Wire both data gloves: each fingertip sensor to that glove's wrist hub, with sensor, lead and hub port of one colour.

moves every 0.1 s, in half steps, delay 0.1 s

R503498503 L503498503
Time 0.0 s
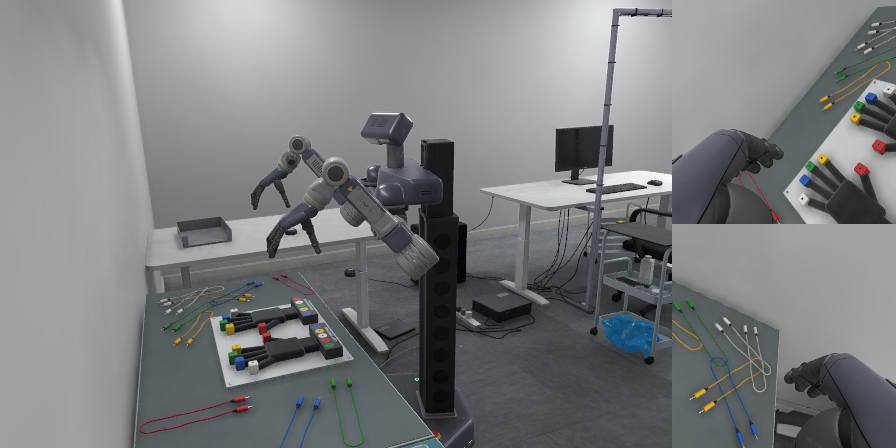C514 R436587675500600500400500499096t515488623i521606624m504606625r487607622l472604602e512590658 L468593557500600500600500501096t515512623i521394624m504394625r487393622l472396602e545597551

Lm500502500
Li498500500m500519499r500511501l500502501
R501500501 Li496500500m500544485r500542494l502524507
L501498501i495500500m501555462r502563467l506554496
Lm502541456r503551448l507561468
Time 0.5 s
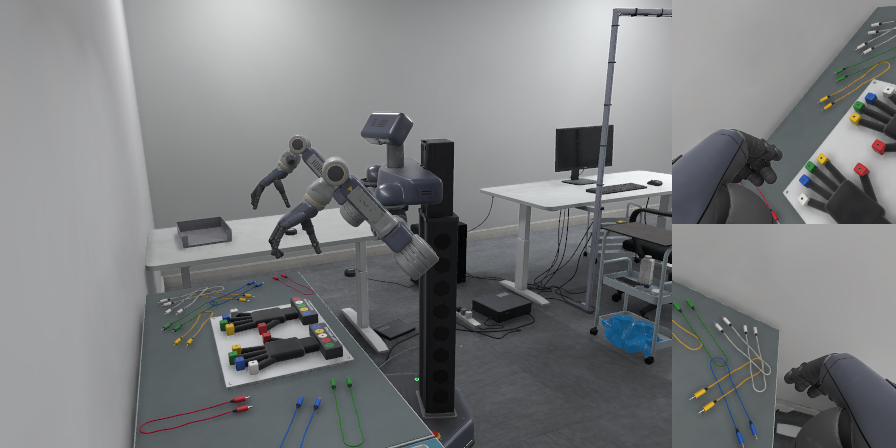C514 R436587675500600500400500499096t515488623i521606624m504606625r487607622l472604602e512590658 L468593557500600500600500501092t515512623i519394624m504416623r487410622l472402605e545597551

Li498500500m502518469l504537454
Lm501504487l502511463
Lm500501494l500500484
Lm500500496r500499495l501500495
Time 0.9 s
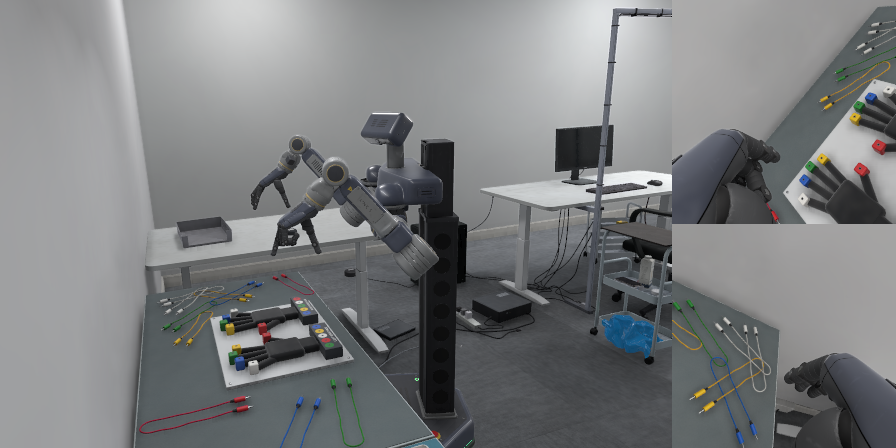C514 R436587675500600500400500499096t515488623i521606624m504606625r487607622l472604602e512590658 L468593556500600500600500501072t515512623i516395624m506456579r490461571l478461565e545597551

Rm500498500 Lm500500497l500500498
Ri498500500m500481499r500489501l500498501
Ri496500500m500456485r500458494l502476507
Ri495500500m502445462r502437467l506446496
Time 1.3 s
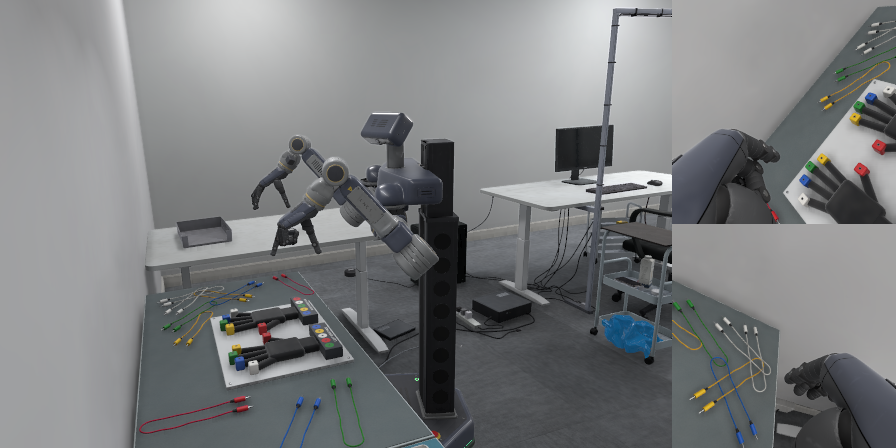C514 R436587675500600500400500499096t515488623i520606624m504594625r487599622l472602603e512590658 L467593556500600500600500501072t515512623i515394624m506456575r490460567l479461560e545597551

Rm502459456r503449447l507439468
Ri498500500m502482469r502477457l505461455
Rl501489465
Rm500499494r500500496l500500486
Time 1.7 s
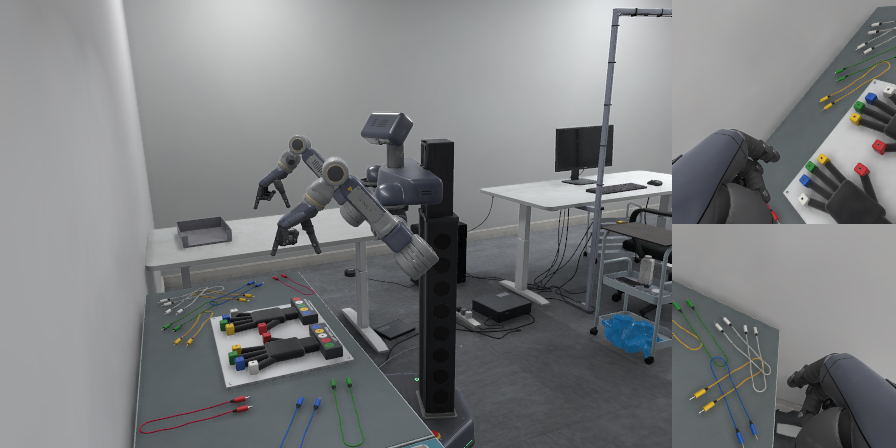C514 R436587675500600500400500499071t515488623i516605624m506544580r490540572l479537570e512590658 L468593557500600500600500501072t515512623i515394624m506456575r490460566l479461560e545597551

Rm500500495r500500498l501500497
R501498504r500500498l501500498
R499500511500498500500r500500498
R496504522500496500500r500500498l500500498
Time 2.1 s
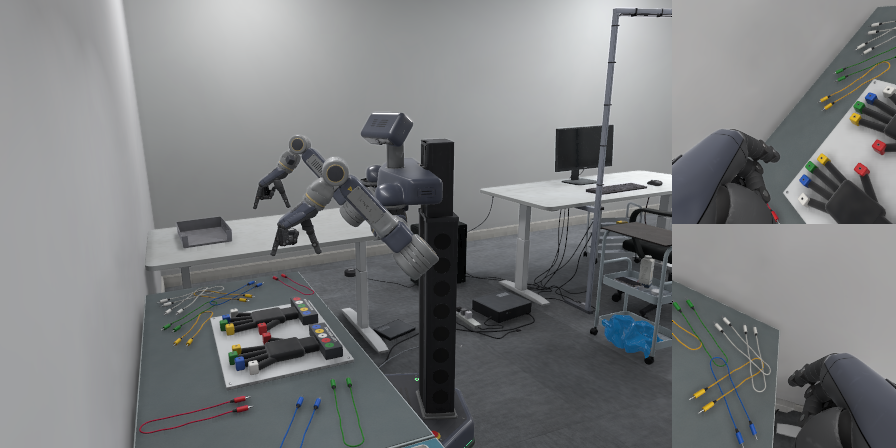C514 R436587675500600500400500499072t515488623i515605624m506543574r490539570l479538563e512590658 L467593556500600500600500501072t515512623i515394624m506456575r490460566l479461560e545597551

R492508536501496499500r500500498
R489512553501494499500l500500499
R486516566501490499500l500501499
R486518577503488500500r500501499e467492514
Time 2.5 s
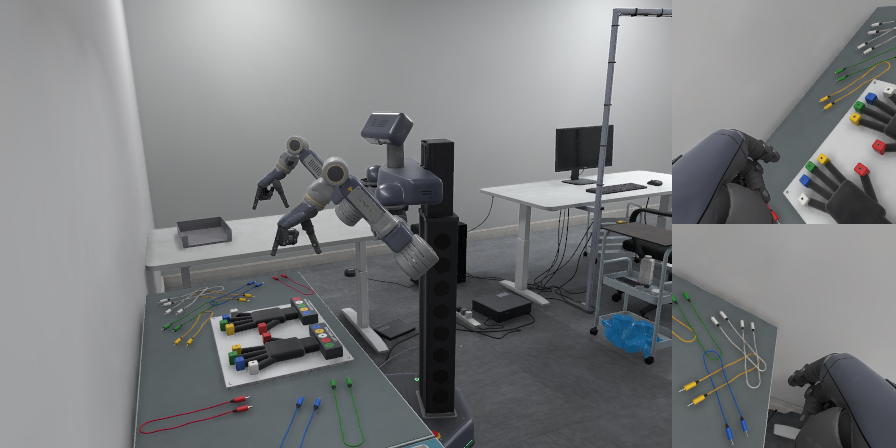C514 R434589682501600501400501495072t515488623i515605624m506543574r490539567l479538561e508589660 L468593556500600500600500501072t515512623i515394624m506456575r490460566l479461560e545597551

R488520589504488502500e464490516
R492524599505488503500e459490520
R495528609505486503500e453488526
R501530615507486505500e449490530
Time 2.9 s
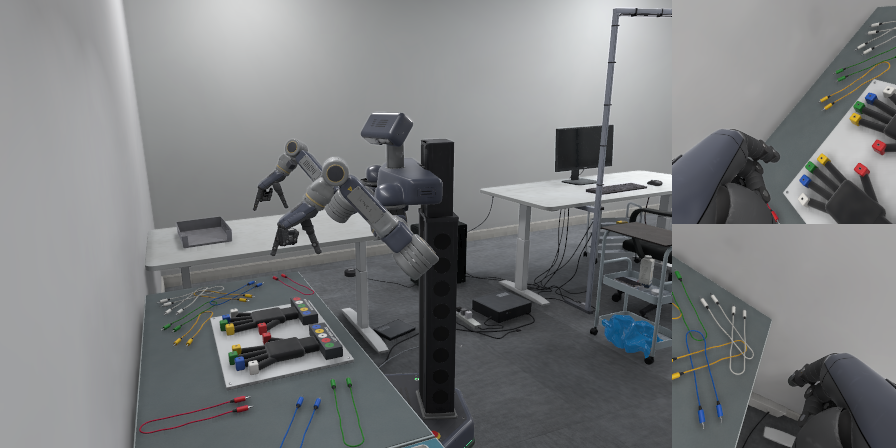C514 R431595704500600504401501484072t515488623i515605624m506543574r490540566l479539560e499587663 L468593556500600500600500501072t515512623i515394624m506456575r490460566l479461560e545597551

R508532619509486508500e447492534
R517536624512486511500e447492540
R526538625513488512500e448490544
R534538622515490514500e449490545
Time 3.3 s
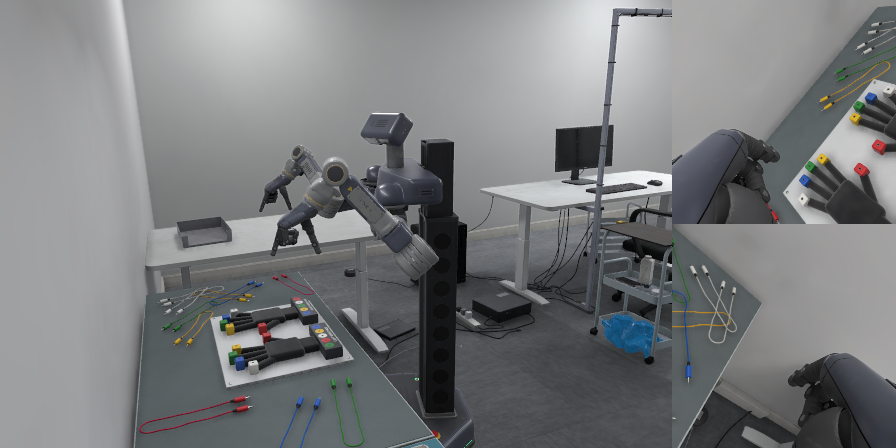C514 R433602731493599511404496474072t515488623i515605624m506543574r490540566l479539560e487585671 L467593557500600500600500501072t515512623i515394624m506456575r490460566l479461560e545598551

R542538618519492512500e452490548
R550538613522494513500e456488550
R556538605523494511500e459486553
R561536595525496510500e462490553
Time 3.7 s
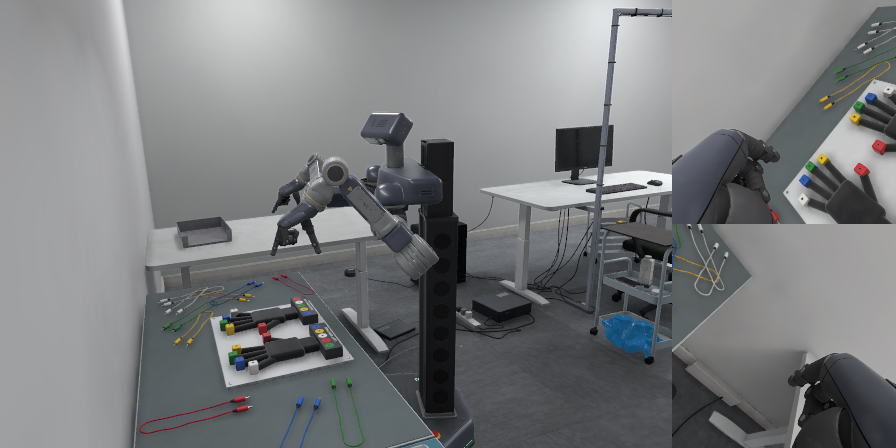C514 R442611757482595524406490468072t515488623i515605624m506543574r490540566l479539560e476582683 L467593557500600500600500501072t515512623i515394624m506456575r490460566l479461560e545597551

R565534584526500509500e469492549
R567532575527502506500e473494548
R566528565524502503500e475492550
R562526554523502501500e479490546
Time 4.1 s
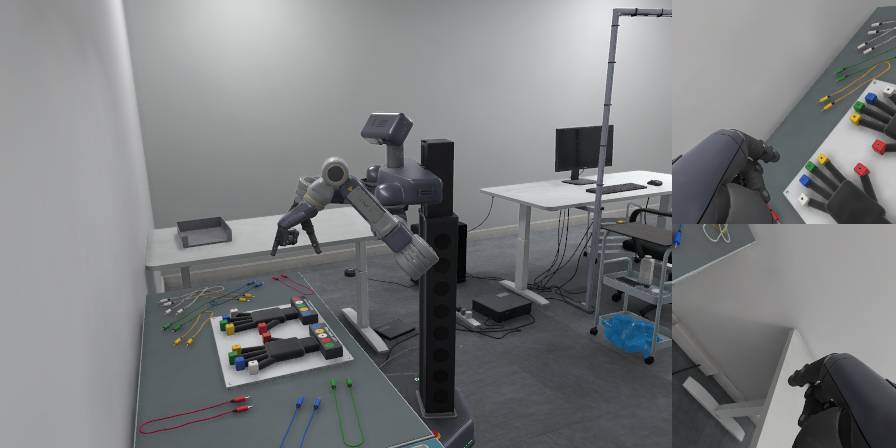C514 R456618775477588542406491466072t515488623i515605624m506543574r490540566l479539560e469579695 L468593556500600500600500501072t515512623i515394624m506456575r490460566l479461560e545598551

R557522546521502500500e482490537
R550518535520502498500e488492532
R545516527517502498500e490496528
R537512520513502496500e493500522
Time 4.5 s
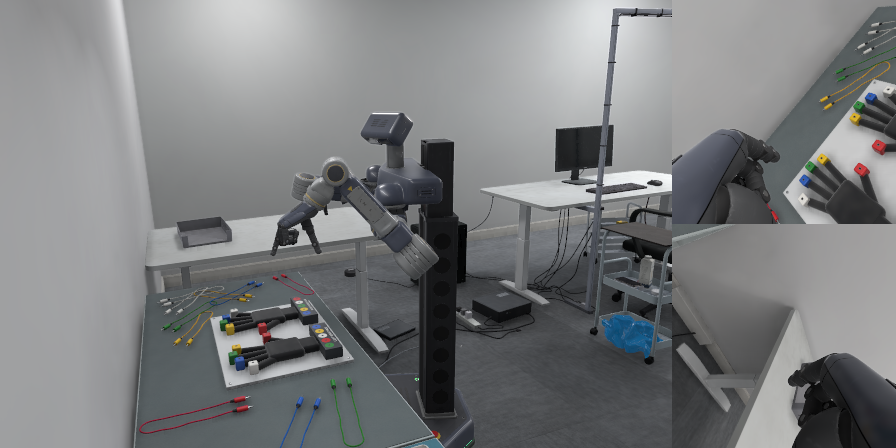C514 R466622784477581554406496466072t515488623i515605624m506543574r490540566l479539560e465577705 L468593557500600500600500501072t515512623i515394624m506456575r490460566l479461560e545597551

R527508516509502498500e494498514
R518506511504502499500e495496507
hold
R504500502
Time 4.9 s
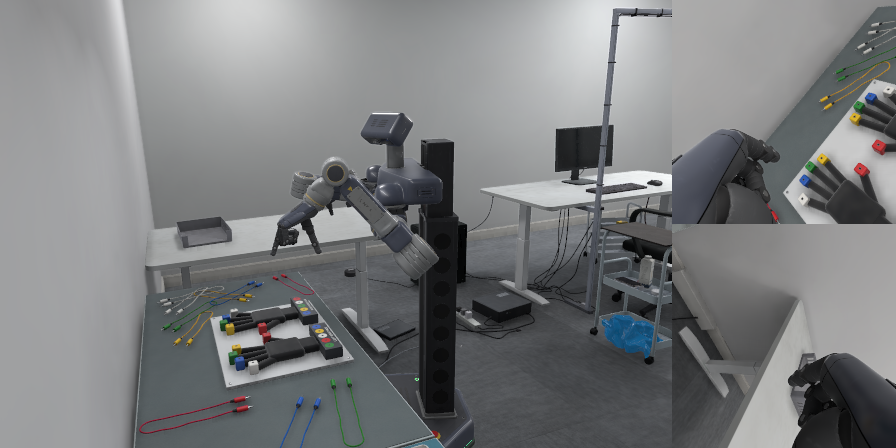C514 R472624787479577561405500468072t515488623i515605624m506543574r490540566l479539560e464576709 L468593557500600500600500501072t515512623i515394624m506456575r490460566l479461560e545597551

R503500500500500500500
hold
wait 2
R501500504
R503500506
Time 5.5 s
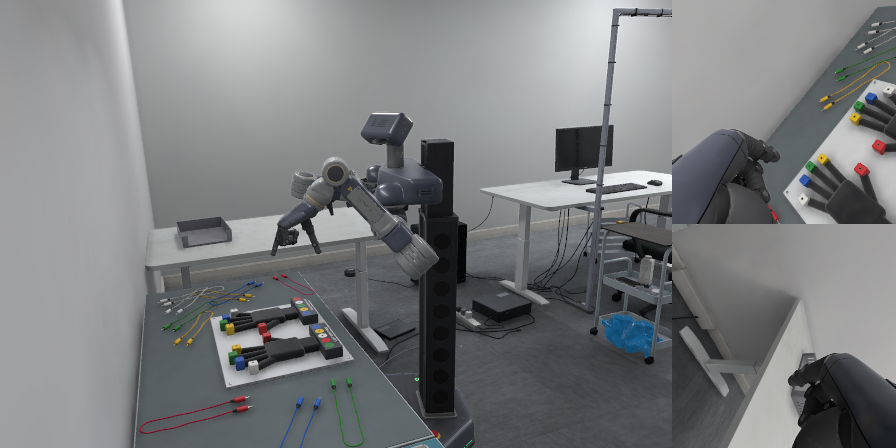C514 R473624787479577561405500468072t515488623i515605624m506543574r490540566l479539560e464576709 L467593557500600500600500501072t515512623i515394624m506456575r490460566l479461560e545598551

R504500504
hold
hold
hold
Re497512500
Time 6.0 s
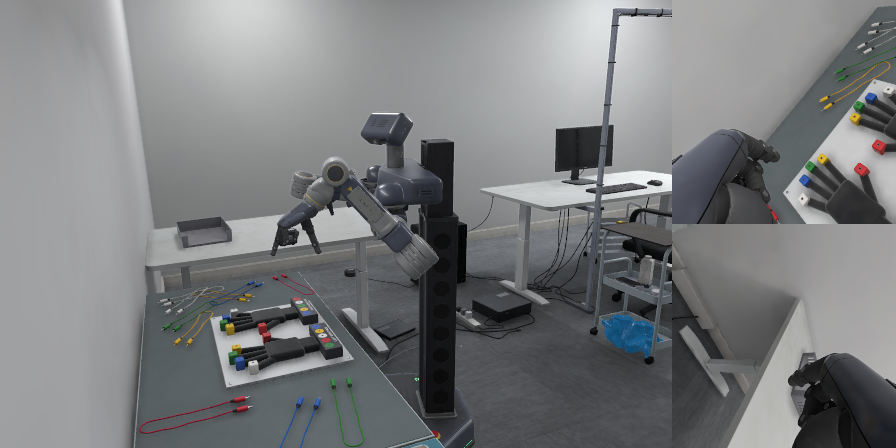C514 R473624788479577561405500468072t515488623i515605624m506543574r490540566l479539560e463576710 L467593557500600500600500501072t515512623i515394624m506456575r490460566l479461560e545598551

R501500504e491530502
Re493534507
hold
hold
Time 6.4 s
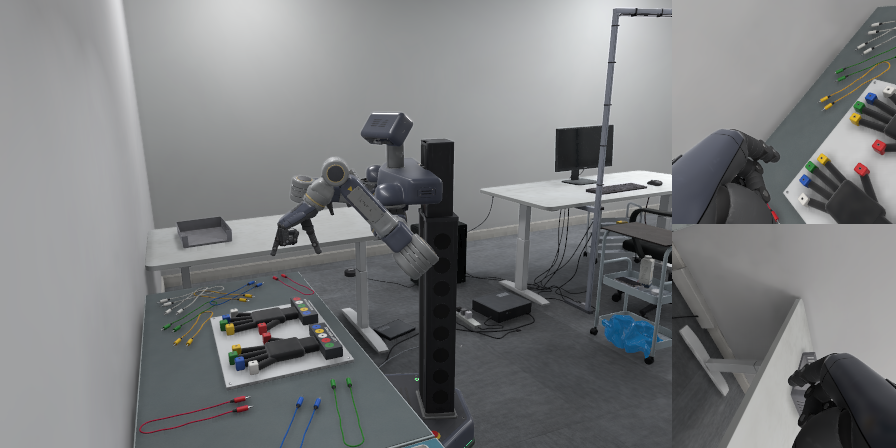C514 R473624788480577561405500468072t515488623i515605624m506543574r490540566l479539560e462581711 L468593556500600500600500501072t515512623i515394624m506456575r490460566l479461560e545598551

hold
R504496502 L503494503
R503486503e499488496 L503482503e499486501
R501470501e500476497 L501468501e500470500
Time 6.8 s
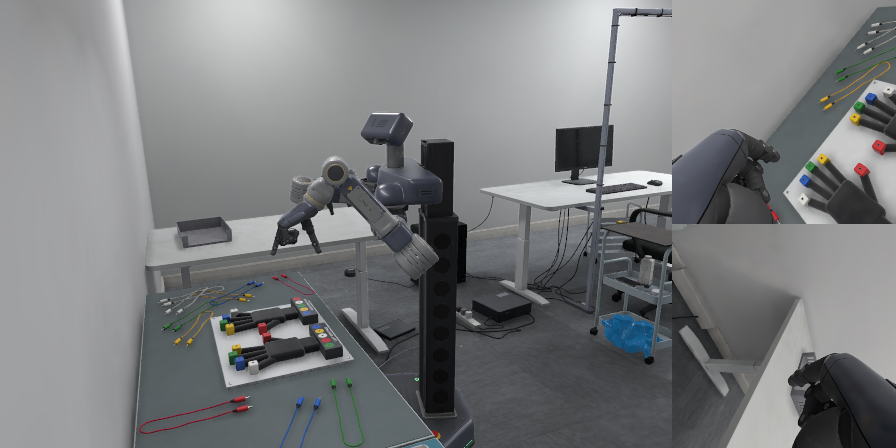C514 R473624788479577561405500468072t515488623i515605624m506543574r490540566l479539560e462581711 L468592557500600500600500501072t515512623i515394624m506456575r490460566l479461560e545597551

R501458501e500466497 L501456501e499460501
R503454503e499460496 L503452503e496456501
R501456501500500500500e502460496 L503456503e497458500
R501460501e502464496 L501460501e500462500
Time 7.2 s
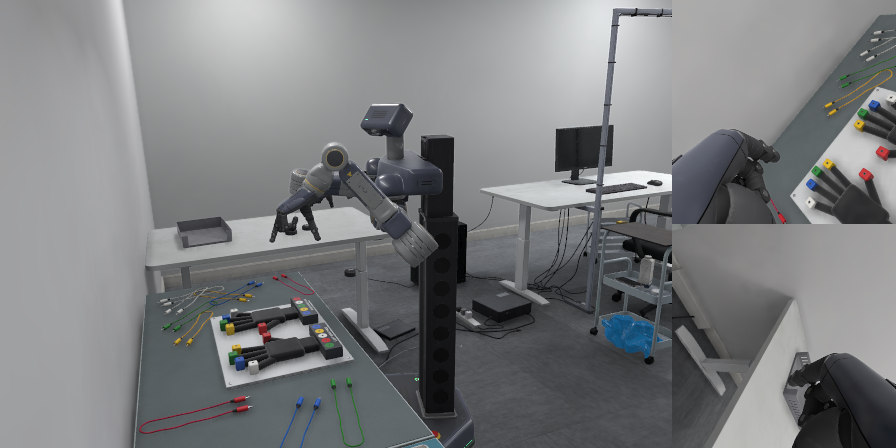C514 R473614788479577561405500468072t515488623i515605624m506543574r490540566l479539560e462574711 L468582557500600500600500501072t515512623i515394624m506456575r490460566l479461560e545589551

R503468503e500468497 L501466501e499470501
R503474503e499472499 L503472503e500474500
R501472501e499472499 L503470503e500470500
R503464500e500464497 L503460503e500462500
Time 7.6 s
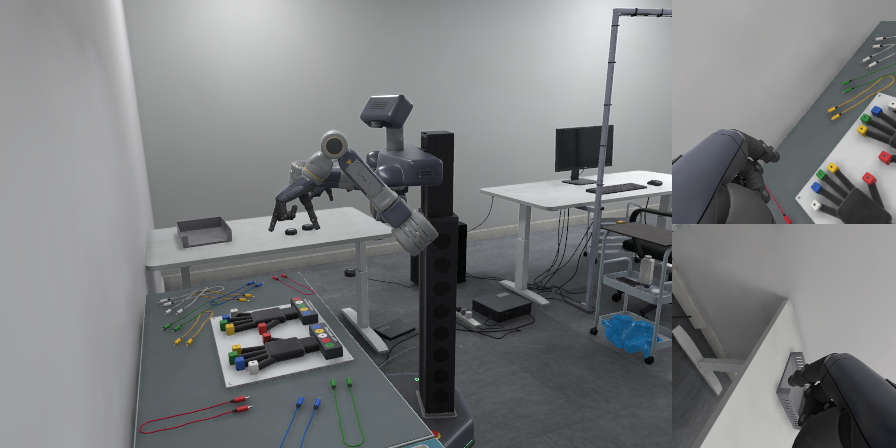C514 R473607788480577561405500468072t515488623i515605624m506543574r490540566l479539560e462566711 L467575557500600500600500501072t515512623i515394624m506456575r490460566l479461560e545581550

R504460502e500460497 L503458503e500460500
R503464503e501466499 L504464502e499468501
R500470503e499472499 L503470500e497472500
R501466501e500466497 L501464501e499464501
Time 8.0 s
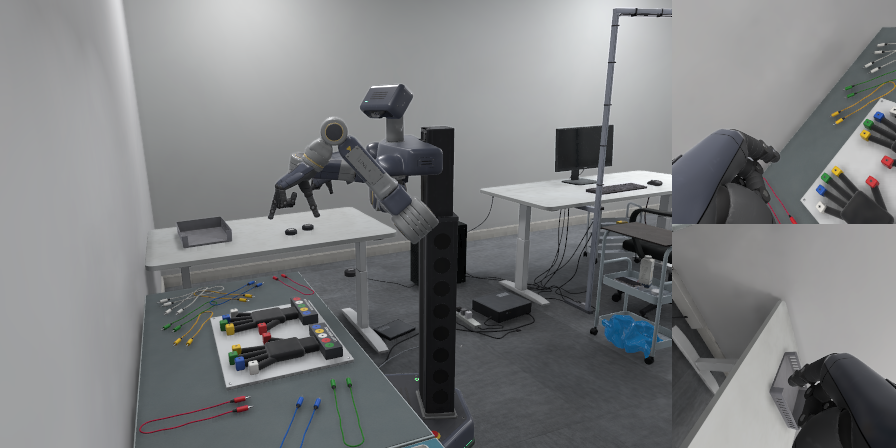C514 R473598788479577561405500468072t515488623i515605624m506543574r490540566l479539560e462558711 L468567556500600500600500501072t515512623i515394624m506456575r490460566l479461560e545573551

R503464503e500462497 L501462504e500462500
R503468503e500468500 L503466503e500468500
R503478503e499470499 L503476503e503474500
Re499482499 L501488501e503488500
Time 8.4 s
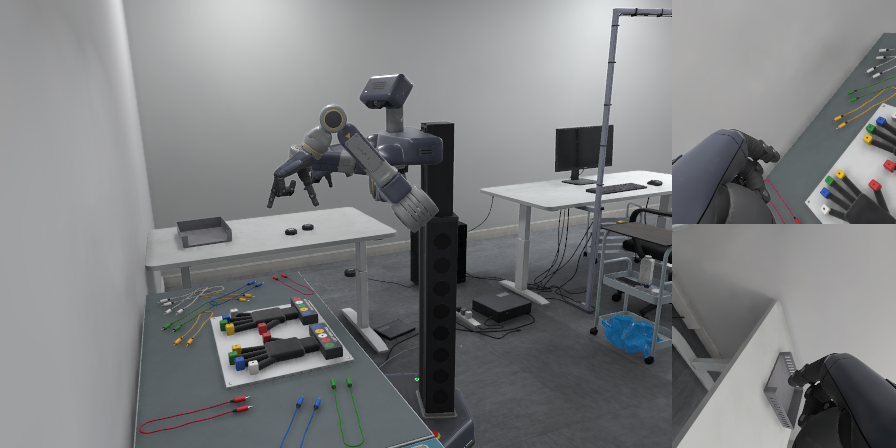C514 R473591788479577561405500468072t515488623i515605624m506543574r490540566l479539560e462551711 L468560557500600500600500501072t515512623i515394624m506456575r490460566l479461560e545566551

hold
L503498503
hold
hold
B500499499
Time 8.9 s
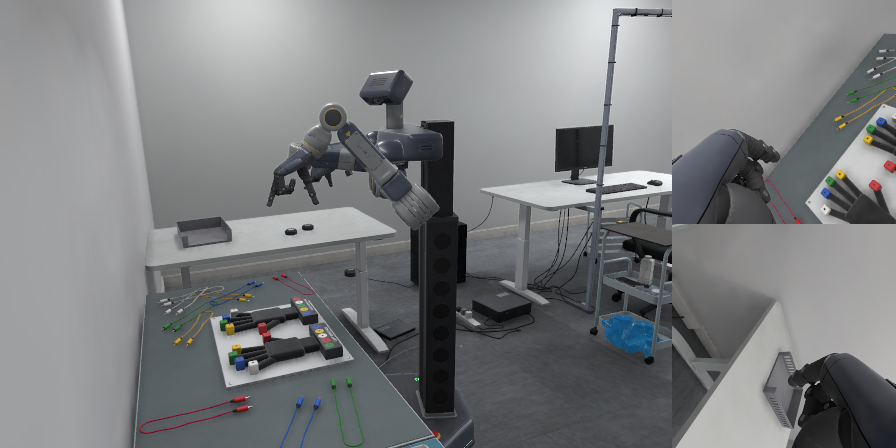C514 R473591788480577561405500468072t515488623i515605624m506543574r490540566l479539560e462549711 L467560557500600500600500501072t515512623i515394624m506456575r490460566l479461560e545564551

B503495491
B508486476
B513475460
B517466447
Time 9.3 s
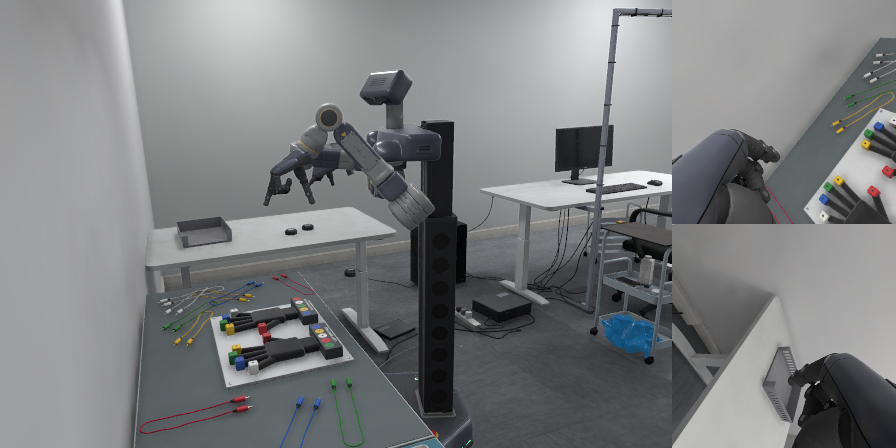C514 R476590792481576562404500471072t515488623i515606624m506543574r490540566l479539560e462548717 L463560561500600501600500498072t515512623i515394624m506456575r490460566l479461560e540564554

B520461438
B521458434
B520459435
B518463441
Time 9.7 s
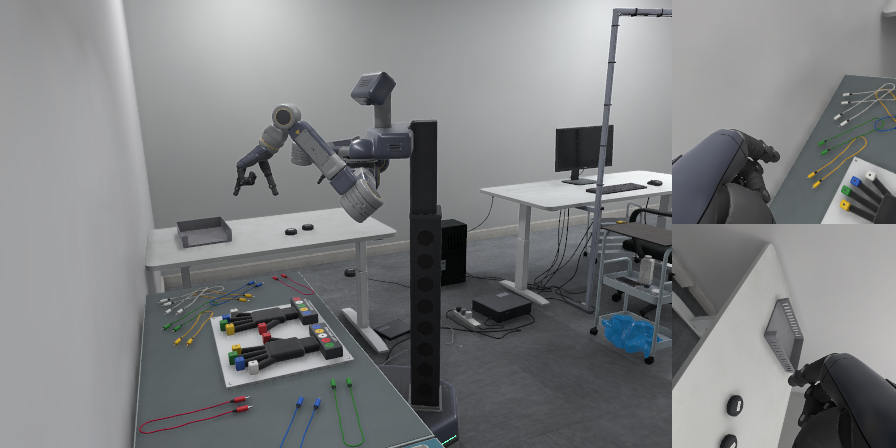C514 R486591819492577563401500486072t515488623i515606624m506543574r490540566l479539560e462549750 L438559593500600500598500482072t515512623i515394624m506456575r490460566l479461560e509564575

B515470451
B511479465
B506489481
hold
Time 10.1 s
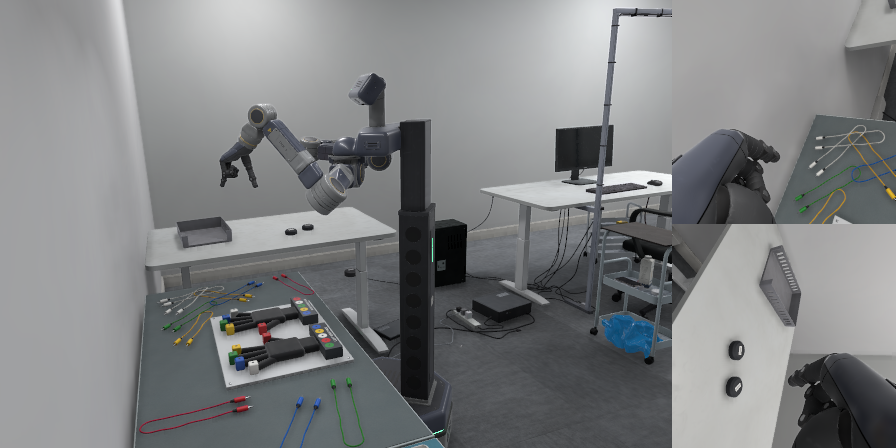C514 R506591846503577564400500504072t515488623i515606624m506543574r490540566l479539560e468548777 L417559632500600500594499465072t515512623i515394624m506456575r490460566l479461560e488564597

hold
hold
hold
hold
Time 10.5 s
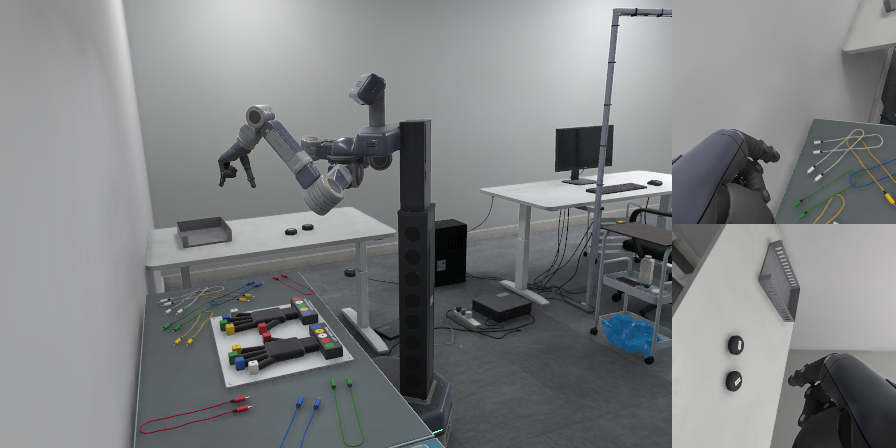C514 R507590845503577564400500505072t515488623i515606624m506543574r490540566l479539560e468548778 L417559632500600500593500464072t515512623i515394624m506456575r490460566l479461560e487564598

hold
hold
hold
hold
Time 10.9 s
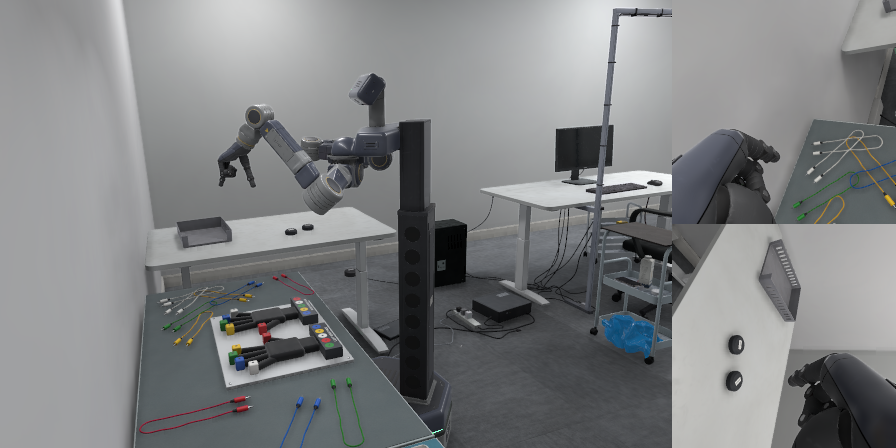C514 R507591846504577564400500505072t515488623i515606624m506543574r490540566l479539560e468548778 L416559633500600500593500464072t515512623i515394624m506456575r490460566l479461560e486564599

R503498500
R503500503 L497508505496500501500t500492502i500508502
R503502503 L487528509490500504500t500488501i500511501
L472550511484500506500t500489501i500512501
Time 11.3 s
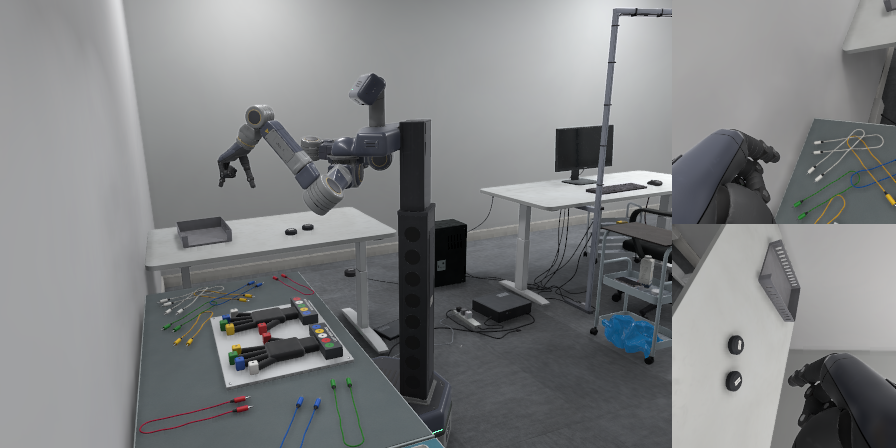C514 R507591846503577564400500505072t515488623i515606624m506543574r490540566l479539560e468548778 L416560633500600499593500464069t515511623i515396624m506456575r490460566l479461560e486565599

L460568515478498509500t500489500i500512500
L454580517474498510500t500489500i500513500e488530508
L449584518472500511500t500488500i500512500e487530509
L447586518472500511500t500489500i500512500e481530512
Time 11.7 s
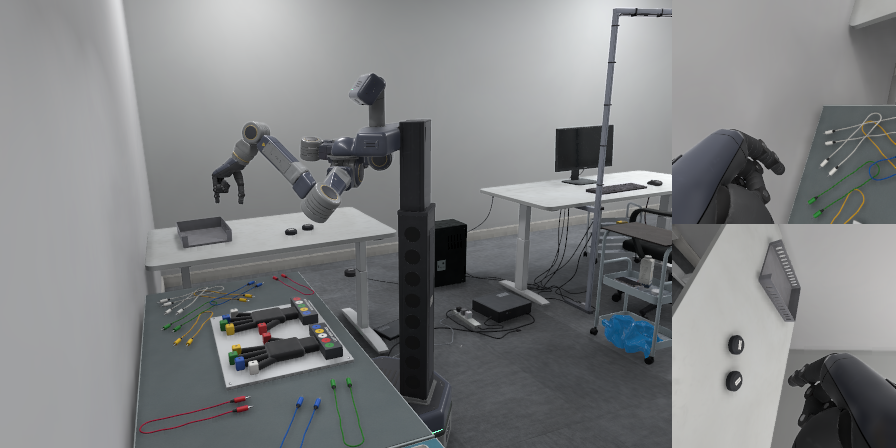C514 R507591846503577564400500505072t515488623i515606624m506543574r490540566l479539560e468549778 L407575635495598483594499465045t515495625i515414626m506456575r490460566l479461560e484571600

L445588520472498511500t500490500i500512500e479534513
L445588520474498513500t500491500i500512500e475534517
L447588518472498511500t500491500i500505500e473534518
L445588517472498511500t500491500i500505500e468534524
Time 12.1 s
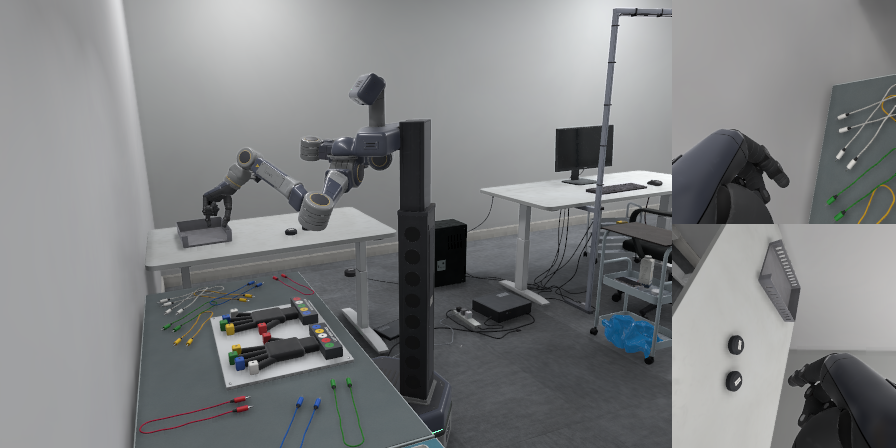C514 R507591846503577564400500505072t515488623i515606624m506543574r490540566l479539560e468548778 L394594638487592463594499466025t515482625i516429626m506456575r490460566l479461560e479578603

L445588517474498510500t500497499i500506499e465534526
L445592517474498510500t501483495i502522494m500500497r500500497l500499498e463536531
L447592515474500510500t500498500i500501500m500500499r500500499l501500500e463536533
L447592513474500510500t501484496i502512496m500500499r500500499l500500499e464536538
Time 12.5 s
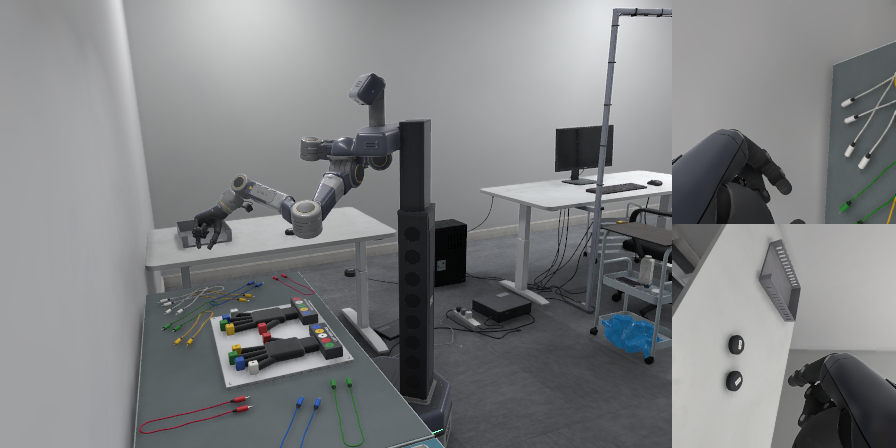C514 R507591846503577564400500505072t515488623i515606624m506543574r490540566l479539560e468548778 L381614641482582445595499468010t515473623i516439624m506456574r490460566l478461559e472585609

L448592511475498511500t499505502i498490503m500500502r500500501l500500501e464538543
L450594510475498511500m500500501e462536547
L453598507477498510500t499508502e463536552
L460596503478498509500t500503501e467536553
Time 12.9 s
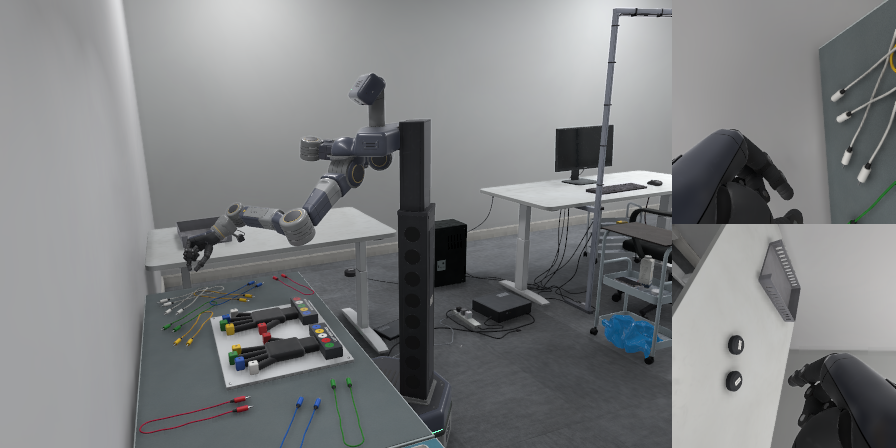C514 R507591846503577564400500505072t515488623i515606624m506543574r490540566l479539560e468548778 L369634644477568431595500468006t515469623i515438625m506456574r490460565l478461559e464593618

L466590498481498506500e473532551
L475576493488500505500i500499500e481526541
L487558488493500504500
L495534488
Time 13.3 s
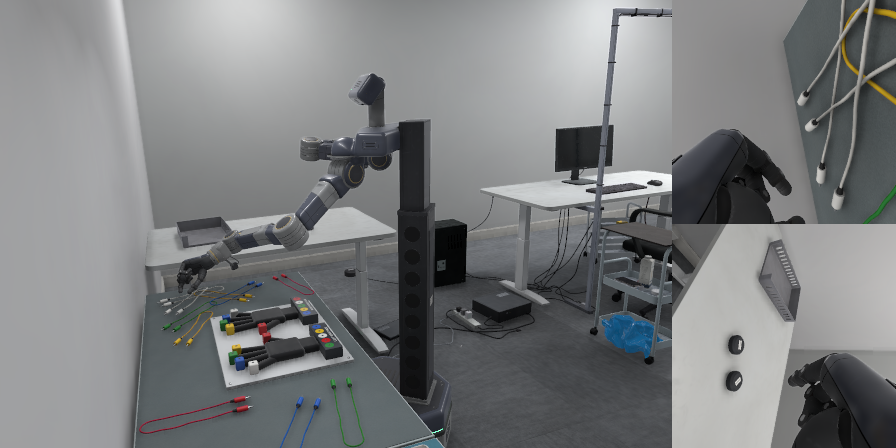C514 R507591846503577564400500505072t515488623i515606624m506543574r490540566l479539560e468548778 L361654644474557422595500469011t515472624i515435626m506456574r490460566l478461559e458600628

L500512494
hold
hold
L501498499
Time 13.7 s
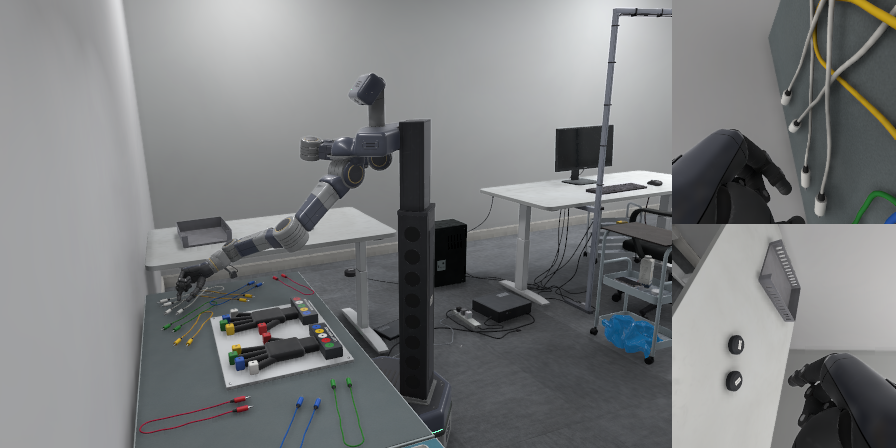C514 R507591846503577564400500505072t515488623i515606624m506543574r490540566l479539560e468548779 L360658642474556421595500469011t515472624i515435626m506456574r490460566l478461559e458602630

L499504496501498501500
L496514490500494503500
L496522487500492503500
L495526488501492504500
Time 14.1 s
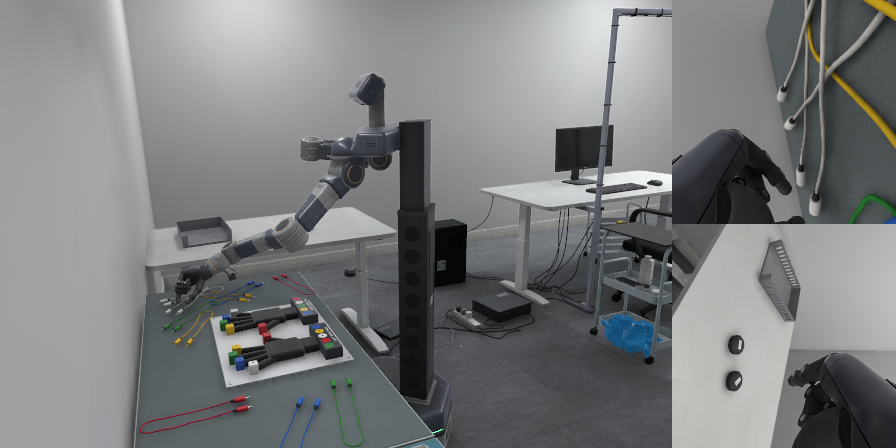C514 R507591846503577564400500505072t515488623i515606624m506543574r490540566l479539560e468548778 L359660641475556421596501471011t515472624i515435626m506456574r490460566l478461559e457602632

L497524494
L500520497
L503514497
L503510500
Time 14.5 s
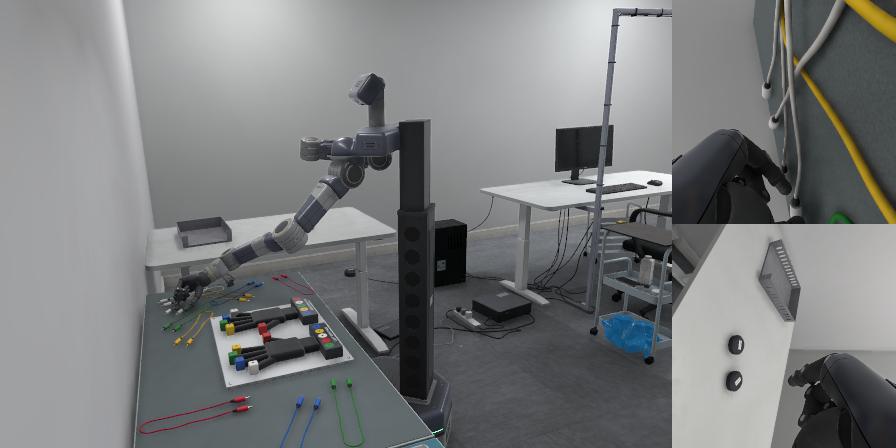C514 R507591846503577564400500505072t515488623i515606624m506543574r490540566l479539560e468548778 L358666639477556420597503474011t515472624i515435626m506456574r490460566l478461559e456604635

L503506500
hold
Lt502500500
hold
Lt503500500
L503506500t502495500i501505500
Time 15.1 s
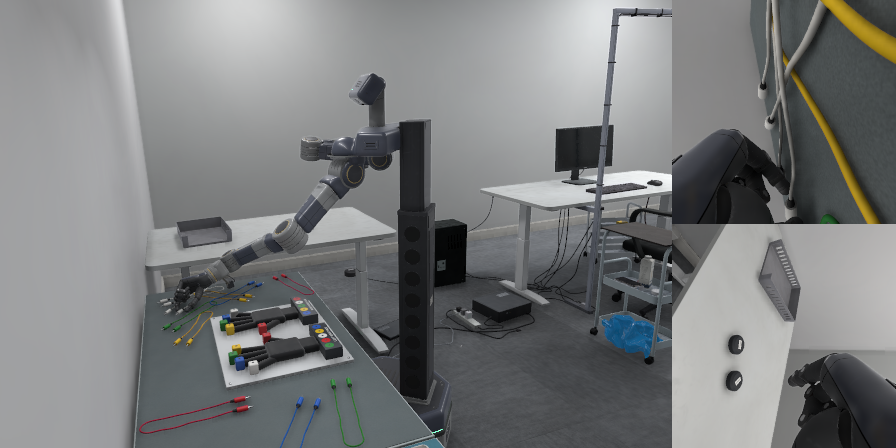C514 R507591846503577564400500505072t515488623i515606624m506543574r490540566l479539560e468548778 L358667639477556420597503474011t513472624i515435626m506456574r490460566l478461559e456605636

L503510500
L506512500i501506500
L507512499501498499500t502494500i501507500
Li501509499
